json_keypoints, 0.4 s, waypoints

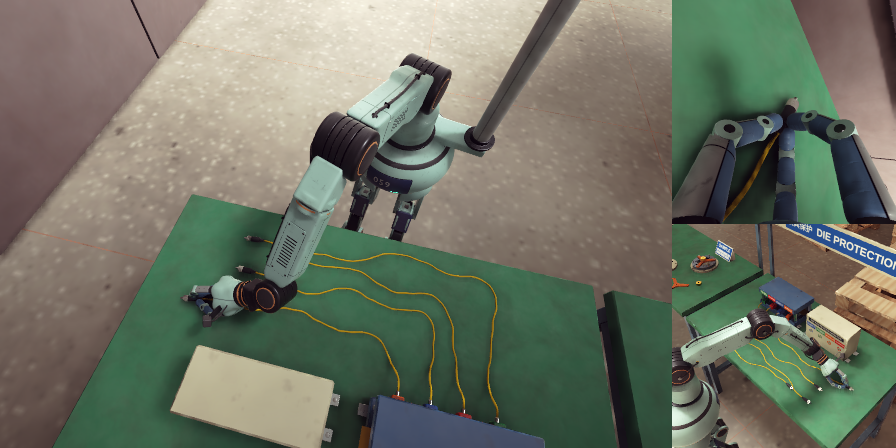R 645 -321 15, 24 -81 -53, -78 -49 39, 6, tips 0 -10 145, 11 6 144, -7 8 145. Base. Camera 755 68 867, -46 -16 -87, -39 92 4
{"arm": {"points": [615.9, -223.9, 79.2, 655.4, -314.5, 10.0, 635.0, -327.4, 20.1], "thumb": [0.0, -10.5, 145.2], "index": [10.7, 6.4, 144.3], "middle": [-6.9, 7.9, 145.5]}, "base": [0.0, 0.0, 0.000]}

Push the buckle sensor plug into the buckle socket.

{"arm": {"points": [615.2, -222.6, 87.2, 652.6, -314.6, 19.2, 637.1, -324.5, 26.9], "thumb": [0.0, -5.8, 143.3], "index": [12.4, 7.1, 144.3], "middle": [-1.2, 0.5, 141.6]}}
